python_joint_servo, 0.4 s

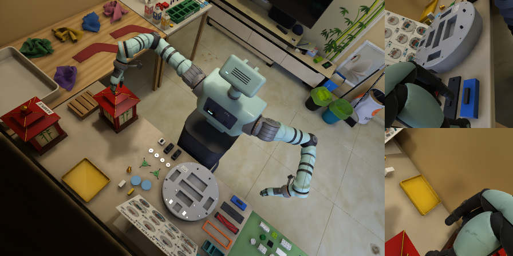R joints -28 87 59 114 125 -92 33, 358 -455 383, 0 0 -100, 98 20 0, 27, tips 13 12 104, 13 67 105, 5 37 62. L joints -53 53 46 121 132 -84 -43, 174 467 159, 0 -1 -100, -64 77 -1, 18, tips 13 -18 104, 13 -60 106, 5 -37 63. Torso joints 265. Base. Camera 828 116 1320, -51 -15 -85, -59 77 22
right.servo_j([-0.483, 1.519, 1.022, 1.995, 2.187, -1.605, 0.575])
right.gripper.move(0.027)
right.move_thumb(0.013, 0.012, 0.104)
right.move_index(0.013, 0.067, 0.105)
right.move_middle(0.005, 0.037, 0.062)
left.servo_j([-0.923, 0.929, 0.807, 2.119, 2.298, -1.468, -0.748])
left.gripper.move(0.018)
left.move_thumb(0.013, -0.018, 0.104)
left.move_index(0.013, -0.060, 0.106)
left.move_middle(0.005, -0.037, 0.063)
torso.move(0.265)
base.move(0.000, 0.000, 0.000)

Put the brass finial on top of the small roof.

right.servo_j([-0.483, 1.513, 1.020, 1.989, 2.188, -1.606, 0.565])
left.servo_j([-0.927, 0.927, 0.811, 2.130, 2.294, -1.465, -0.742])
left.move_thumb(0.013, -0.018, 0.105)
left.move_index(0.013, -0.061, 0.106)
base.move(0.007, 0.034, 0.000)
